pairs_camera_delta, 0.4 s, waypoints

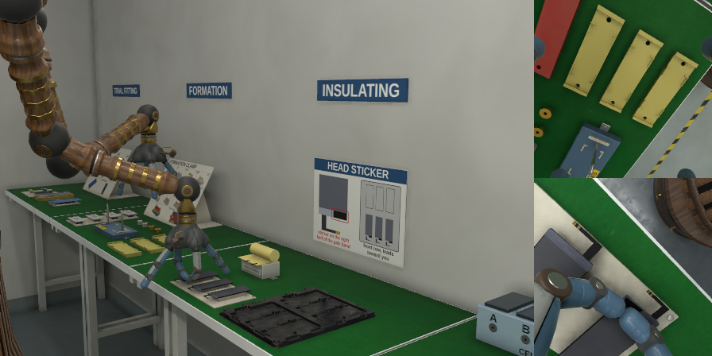R -244 316 1749, -1 100 10, -58 -8 81, 1, tips 0 -11 161, 140 0 163, 0 9 159, -139 0 163. L -445 45 2172, 0 99 15, 34 14 -93, 195, tips 0 110 179, 110 0 179, 0 -110 179, -110 0 179. Camera 591, 0 -99 -15

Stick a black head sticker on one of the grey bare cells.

R: position x=+1 y=-5 z=-3 grip=+15 thumb thumb_x=+0 thumb_y=-6 thumb_z=+2 index index_x=+6 index_y=+0 index_z=-5 middle middle_x=+0 middle_y=+9 middle_z=+4 ring ring_x=-7 ring_y=+0 ring_z=-5 | L: position x=+0 y=+0 z=-1 rotation rx=+0.1 ry=+0.0 rz=+0.0
